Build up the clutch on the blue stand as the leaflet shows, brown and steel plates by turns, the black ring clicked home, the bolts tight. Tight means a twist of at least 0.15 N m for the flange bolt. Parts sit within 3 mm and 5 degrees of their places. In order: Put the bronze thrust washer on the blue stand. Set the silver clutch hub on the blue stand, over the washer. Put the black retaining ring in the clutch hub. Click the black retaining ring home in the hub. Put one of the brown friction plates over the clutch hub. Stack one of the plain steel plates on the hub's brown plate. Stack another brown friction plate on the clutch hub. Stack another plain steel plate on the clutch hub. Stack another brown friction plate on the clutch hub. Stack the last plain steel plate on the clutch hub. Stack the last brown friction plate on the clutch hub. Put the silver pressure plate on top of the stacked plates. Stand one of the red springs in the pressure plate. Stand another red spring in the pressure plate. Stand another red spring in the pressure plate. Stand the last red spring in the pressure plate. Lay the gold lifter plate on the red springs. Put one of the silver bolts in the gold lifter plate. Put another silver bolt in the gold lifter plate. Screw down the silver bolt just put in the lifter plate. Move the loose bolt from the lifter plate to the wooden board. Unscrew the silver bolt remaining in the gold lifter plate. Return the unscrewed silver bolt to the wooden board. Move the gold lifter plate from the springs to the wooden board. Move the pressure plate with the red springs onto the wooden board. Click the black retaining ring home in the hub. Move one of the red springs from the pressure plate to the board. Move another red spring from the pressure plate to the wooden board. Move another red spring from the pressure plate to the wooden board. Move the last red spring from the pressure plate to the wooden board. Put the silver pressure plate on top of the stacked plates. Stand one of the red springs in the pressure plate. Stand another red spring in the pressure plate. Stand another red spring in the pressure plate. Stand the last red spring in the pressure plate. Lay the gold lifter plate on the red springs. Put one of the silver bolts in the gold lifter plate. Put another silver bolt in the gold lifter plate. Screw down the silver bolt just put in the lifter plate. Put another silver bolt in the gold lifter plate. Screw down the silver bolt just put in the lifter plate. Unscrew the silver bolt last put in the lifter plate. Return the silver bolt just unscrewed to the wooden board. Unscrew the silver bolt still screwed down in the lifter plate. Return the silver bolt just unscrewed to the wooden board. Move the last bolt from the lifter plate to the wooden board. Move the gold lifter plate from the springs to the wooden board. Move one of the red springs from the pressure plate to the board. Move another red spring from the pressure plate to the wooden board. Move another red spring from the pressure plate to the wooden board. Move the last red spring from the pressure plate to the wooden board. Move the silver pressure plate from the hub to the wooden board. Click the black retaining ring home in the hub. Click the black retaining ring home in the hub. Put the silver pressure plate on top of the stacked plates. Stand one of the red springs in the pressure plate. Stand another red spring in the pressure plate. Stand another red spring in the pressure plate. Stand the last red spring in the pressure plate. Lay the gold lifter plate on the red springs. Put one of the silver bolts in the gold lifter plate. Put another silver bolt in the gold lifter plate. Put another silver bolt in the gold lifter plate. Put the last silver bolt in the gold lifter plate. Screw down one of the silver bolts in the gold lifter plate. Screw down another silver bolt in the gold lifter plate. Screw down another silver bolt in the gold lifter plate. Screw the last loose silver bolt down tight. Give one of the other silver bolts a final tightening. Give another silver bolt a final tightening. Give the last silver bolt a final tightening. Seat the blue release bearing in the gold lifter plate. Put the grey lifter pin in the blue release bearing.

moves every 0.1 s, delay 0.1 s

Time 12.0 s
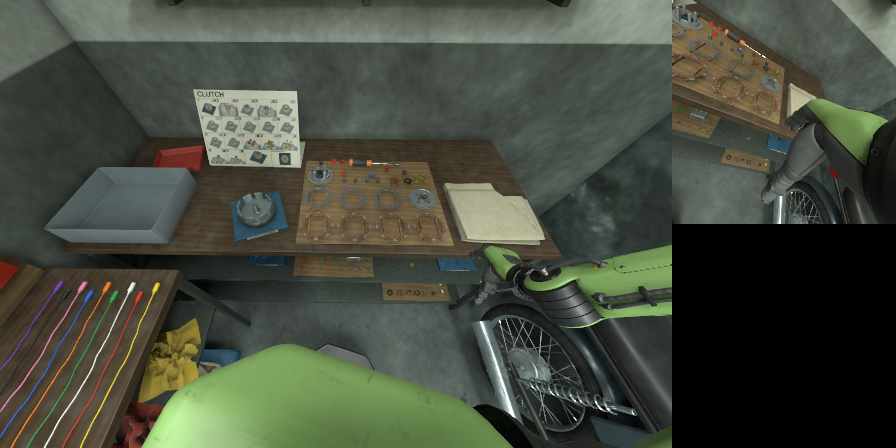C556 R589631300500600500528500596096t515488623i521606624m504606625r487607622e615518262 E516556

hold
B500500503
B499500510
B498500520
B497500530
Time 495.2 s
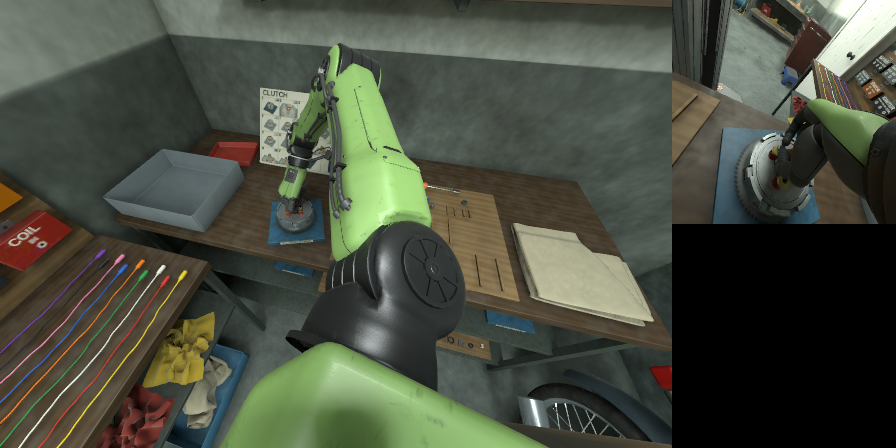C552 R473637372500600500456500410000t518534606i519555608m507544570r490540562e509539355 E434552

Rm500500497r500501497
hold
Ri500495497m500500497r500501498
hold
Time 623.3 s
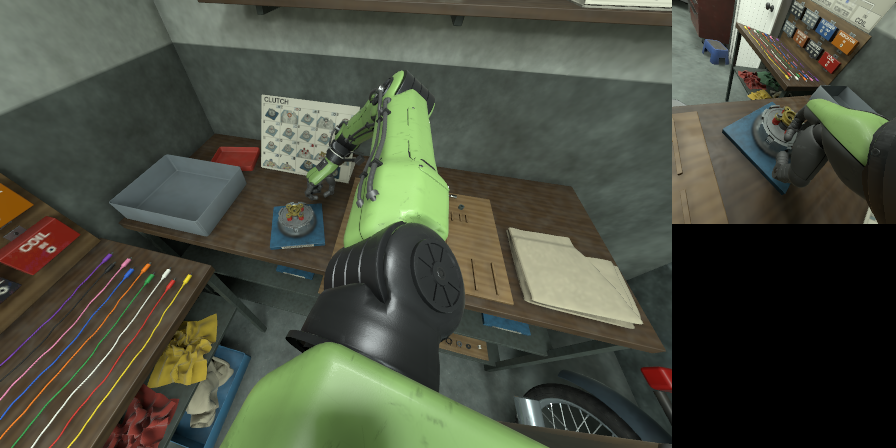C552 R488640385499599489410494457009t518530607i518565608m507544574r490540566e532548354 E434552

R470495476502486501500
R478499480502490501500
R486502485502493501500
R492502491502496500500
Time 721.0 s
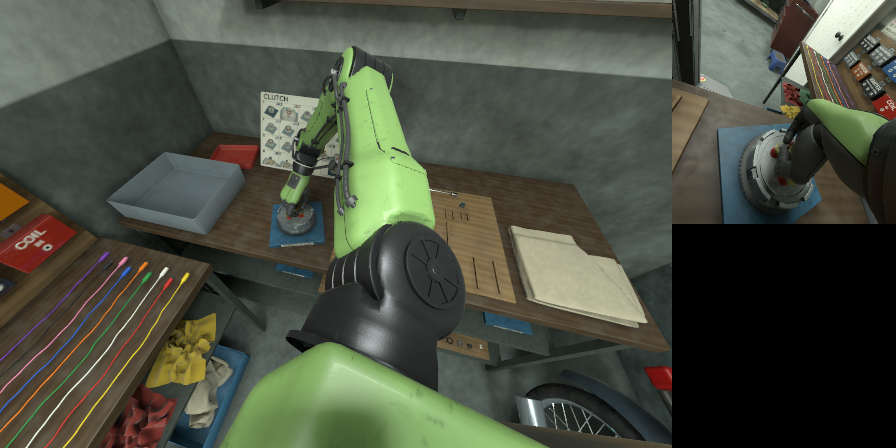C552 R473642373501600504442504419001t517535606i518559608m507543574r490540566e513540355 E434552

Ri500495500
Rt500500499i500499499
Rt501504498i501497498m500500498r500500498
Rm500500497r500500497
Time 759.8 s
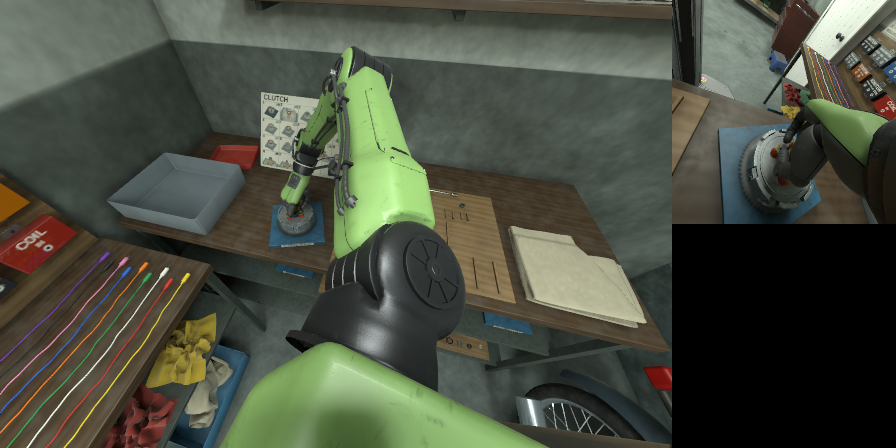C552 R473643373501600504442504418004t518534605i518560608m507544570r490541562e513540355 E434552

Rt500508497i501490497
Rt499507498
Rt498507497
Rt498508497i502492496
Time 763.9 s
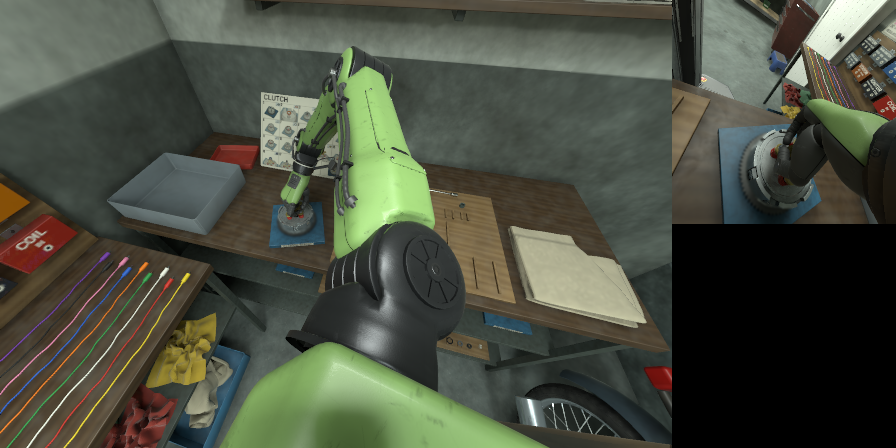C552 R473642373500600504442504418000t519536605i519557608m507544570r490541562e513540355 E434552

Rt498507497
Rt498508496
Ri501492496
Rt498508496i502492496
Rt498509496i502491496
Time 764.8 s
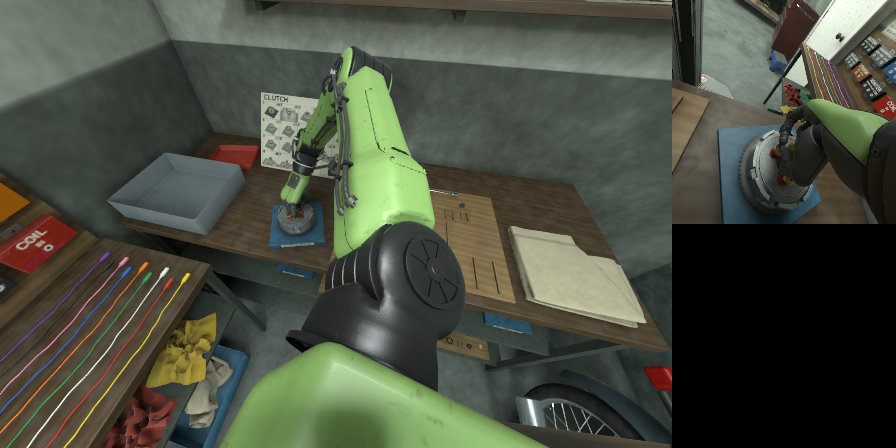C552 R473642373501600504442504418000t512537606i524555608m507544570r490541562e513540355 E434552

Rt495498500i503503500
Rt498497500i502504500
Rt503497500i498505500
Rt507497500i493504500
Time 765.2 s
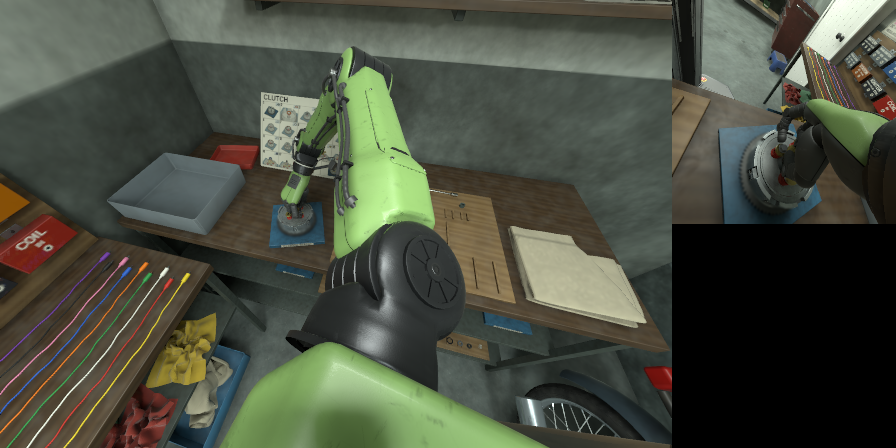C552 R473643373501600504442504418000t509535606i527557608m507544570r490541562e513540355 E434552

Rt509498500i491503500
Rt507499500i494500500
Rt504503499i498496499
Rt501507498i500491498
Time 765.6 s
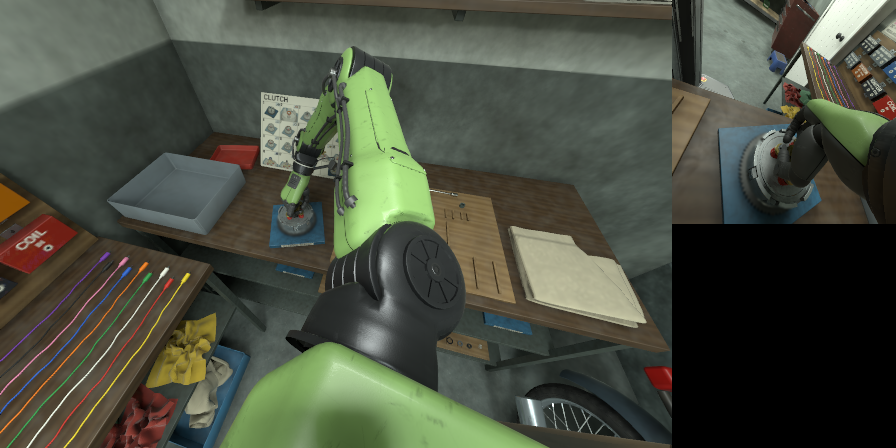C552 R473643373501600504442504418004t518533606i519560608m507544570r490541562e513540355 E434552

Rt500509497i501490497
Rt498507497
hold
Ri502492496
Rt498508496
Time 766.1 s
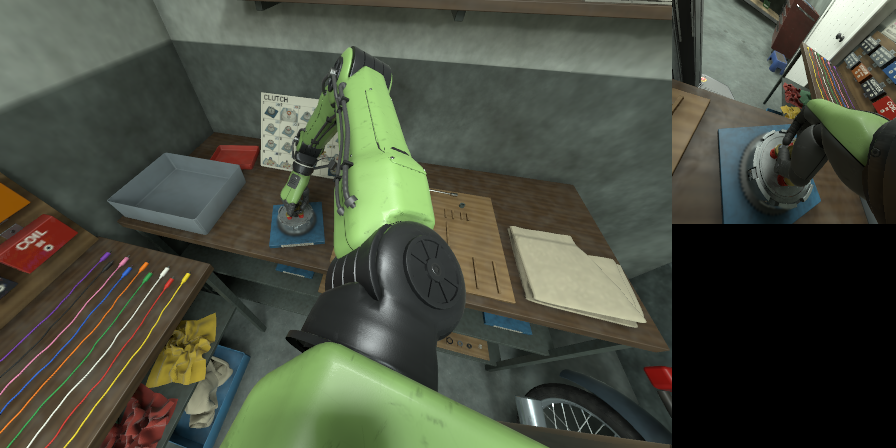C552 R473642373500600504442504418000t517536606i518557608m507544570r490541562e513540355 E434552

Ri503491496
Rt498509496
hold
Rt499510496i500491496
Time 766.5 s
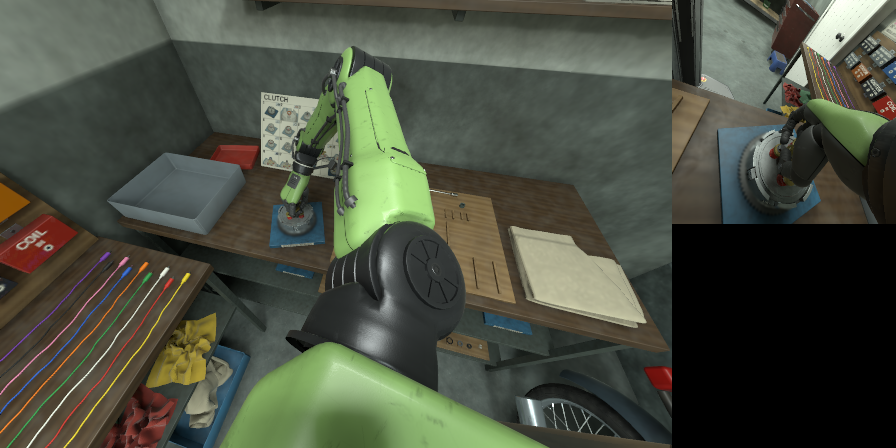C552 R473642373500600504442504418000t514536606i523556608m507544570r490541562e513540355 E434552

hold
Rt497501500i502499500
Rt496498500i503502500
Ri503503500
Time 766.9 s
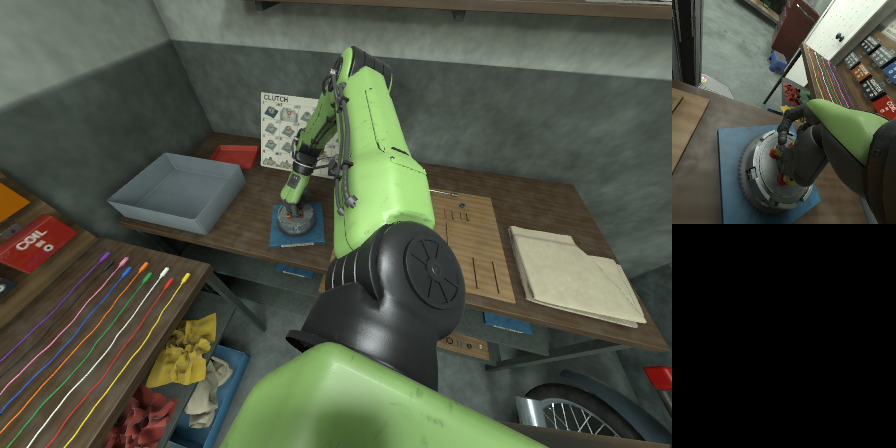C552 R473642373500600504442504418000t510538606i526554608m507544570r490541562e513540355 E434552

Rt501497500i500505500
Rt506496500i495505500
Rt509496500i491504500
Rt508498500
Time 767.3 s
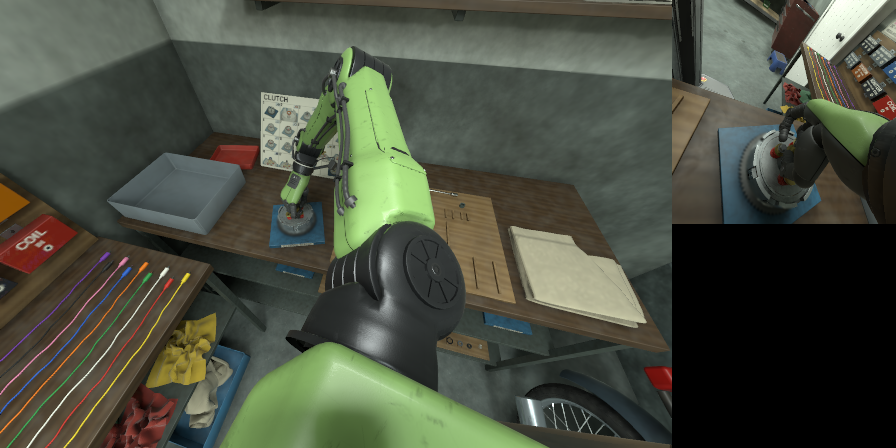C552 R473642373500600504442504418002t512535605i524560608m507544570r490541562e513540355 E434552

Rt505501499i496498499
Rt502505498i499493498
Rt501508497i501490497
Rt499507498i501491497
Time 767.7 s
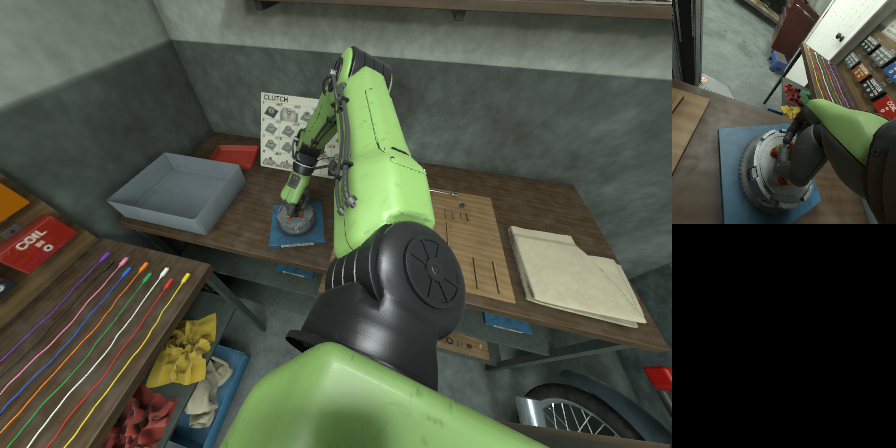C552 R473643373501600504442504418001t518535604i519558607m507544570r490541562e513540355 E434552

Rt499507498
Rt498508497
Ri502492497
Rt498508496
Rt498509496i503492496
Ri502491496
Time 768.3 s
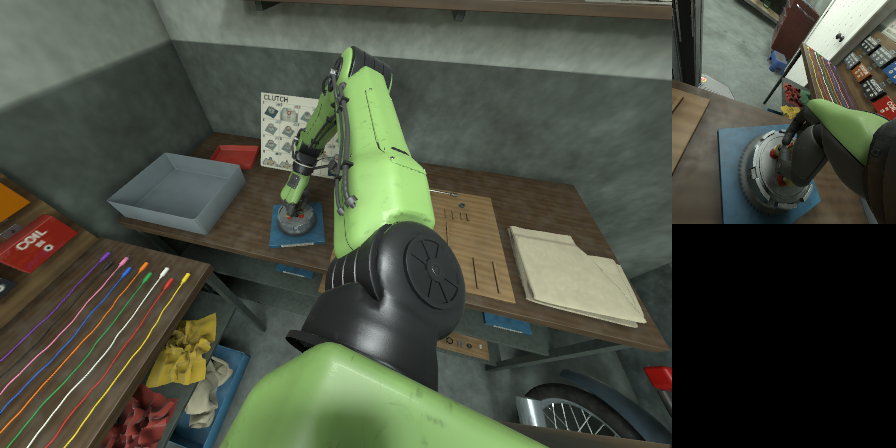C552 R473642373500600504442504418000t516536606i519557608m507544570r490541562e513540355 E434552

Rt499510496
Ri500491496
Rt498502499i502498499
Rt496499499i503501499
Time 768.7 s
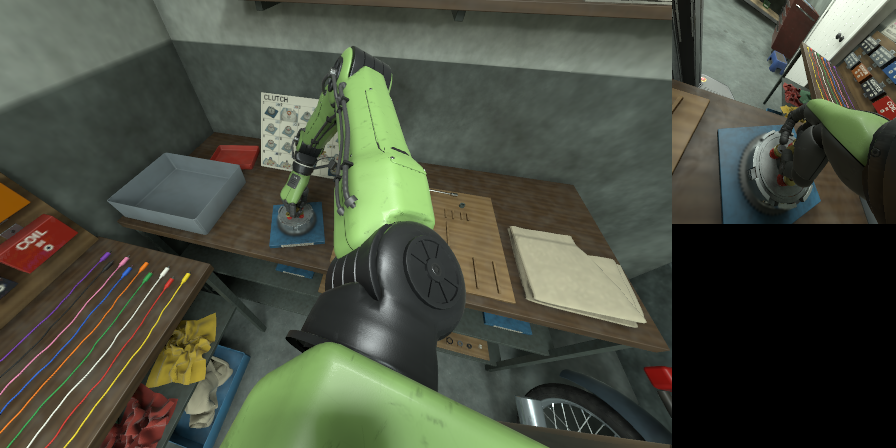C552 R473642373500600504442504418000t512537606i524555608m507544570r490541562e513540355 E434552

Ri503503500
Rt499497500i501504500
Rt504497500i497504500
Rt508497500i493504500
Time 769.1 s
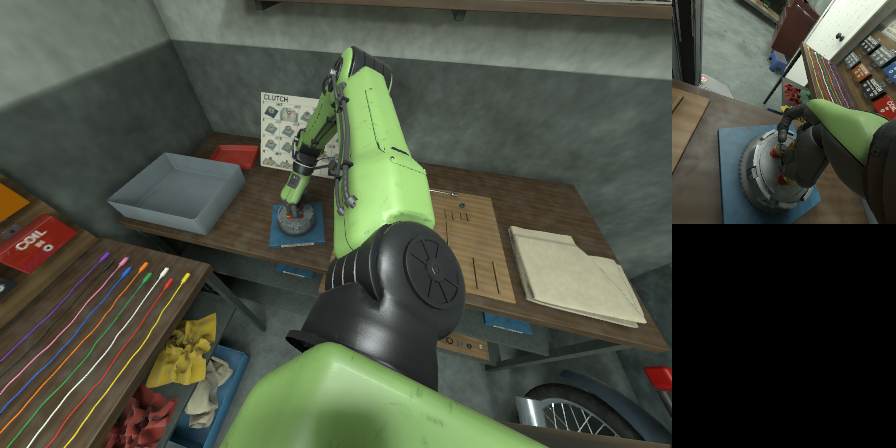C552 R473643373501600504442504418000t509536605i527557608m507544570r490541562e513540355 E434552

Rt509498500i492503500
Rt506500500i495500500
Rt503503499i498495499
Rt501507498i501490498
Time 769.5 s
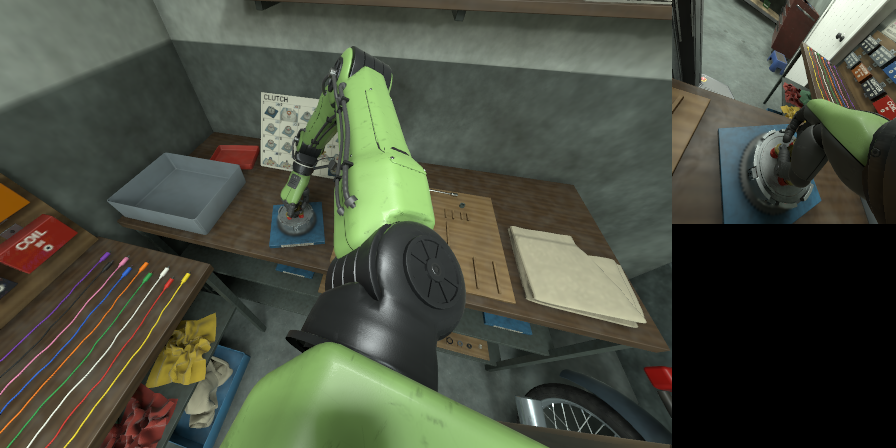C552 R473643373501600504442504418004t518534605i519561608m507544570r490541562e513540355 E434552

Rt500508497i501490497
Rt498507498
hold
hold
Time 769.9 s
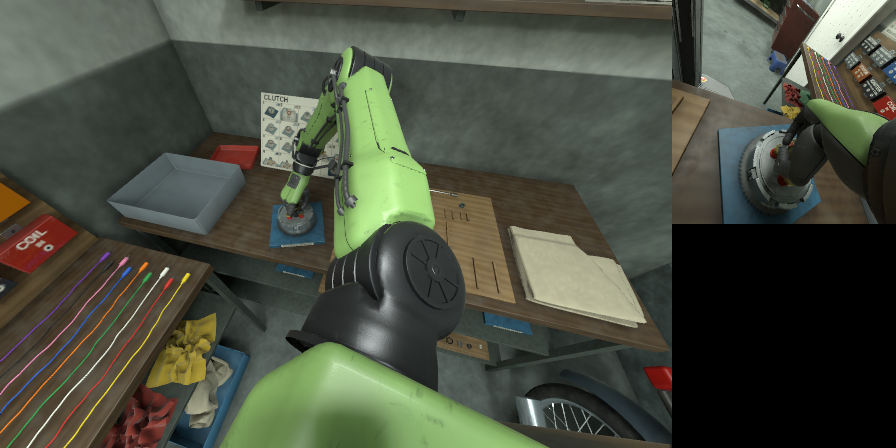C552 R473642373500600504442504418000t518536606i518557608m507544570r490541562e513540355 E434552

Ri502492496
hold
Rt499507496
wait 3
Rt499499499i502501500
Rt498498499i503504500
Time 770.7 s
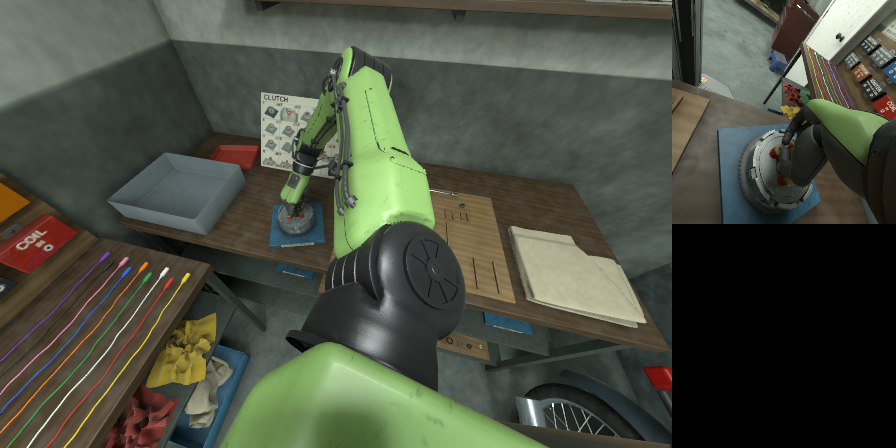C552 R473642373500600504442504418000t516536606i520556608m507544570r490541562e513540355 E434552

Rt499497499i502504500
Rt501497500i500504500
Rt503498500i497502500
Rt504499500i496501500
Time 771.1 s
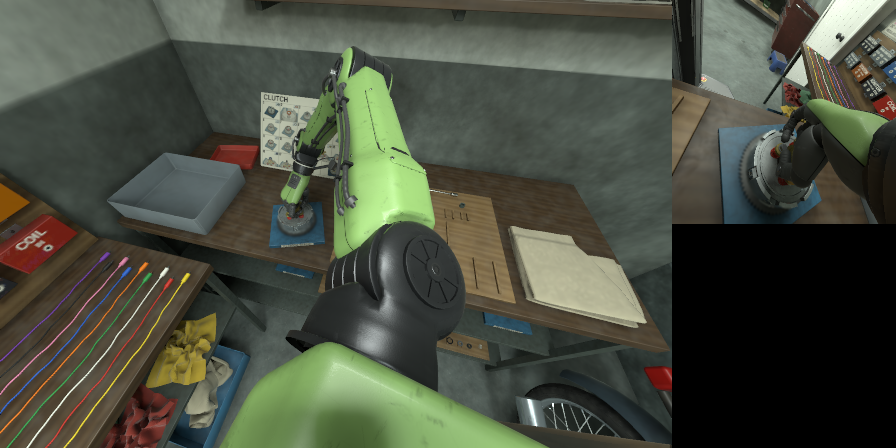C552 R473643373501600504442504418004t515533605i522561608m507544570r490541562e513540355 E434552

Rt503500500i497499500
Rt501503500i499496499
Rt500506499i501492498
Rt500509498i501490497
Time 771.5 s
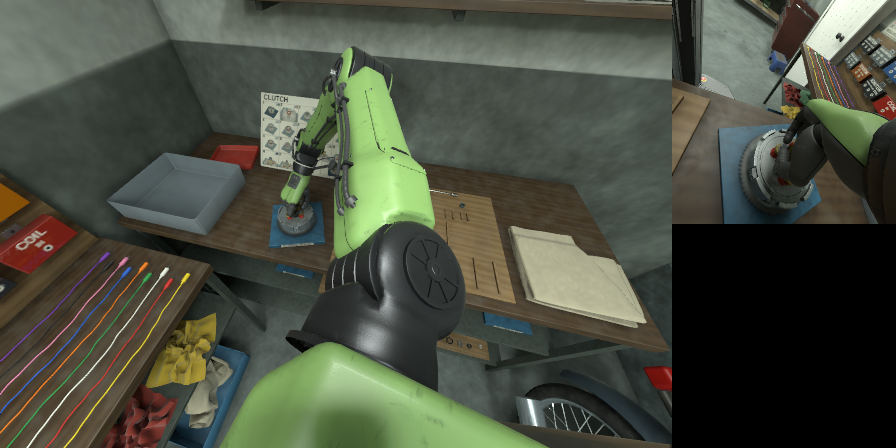C552 R473643373501600504442504418002t518534605i518559608m507544570r490541562e513540355 E434552

Rt499507498i501492497
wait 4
Rt499507496i502492496
hold
hold
hold
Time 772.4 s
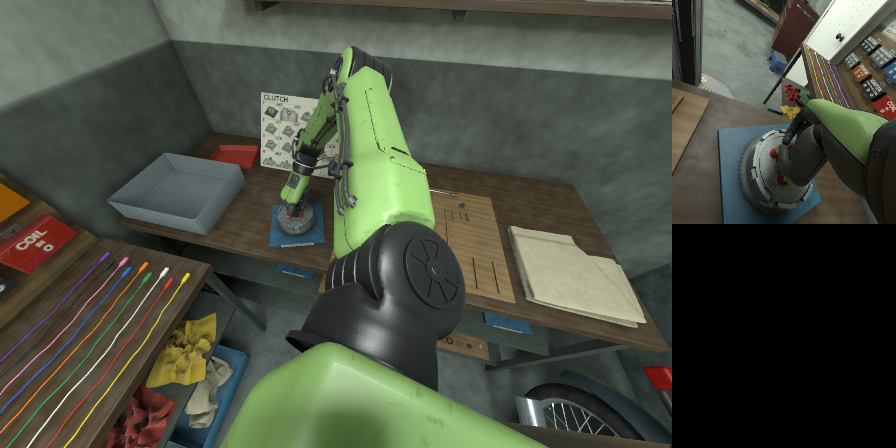C552 R473642373500600504442504418000t517536606i519557608m507544570r490541562e513540355 E434552

Rt501506497i501494497
Rt500502498i500499498
Rt500498499i500504500
Rt500497499
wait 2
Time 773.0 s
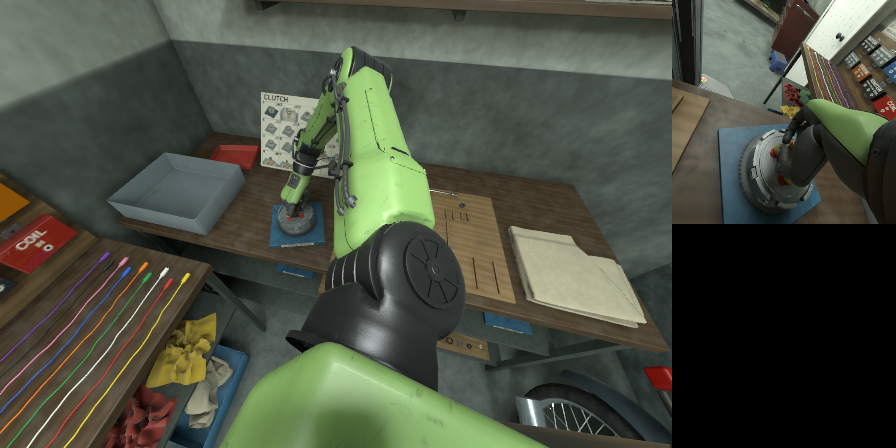C552 R473643373501600504442504418002t517535605i520559608m507544570r490541562e513540355 E434552

Ri499501500
Ri500501500
Rm500500501r500500501
Rt500498501i499501500m500499503r500499503
Rm500499504r500499504
hold
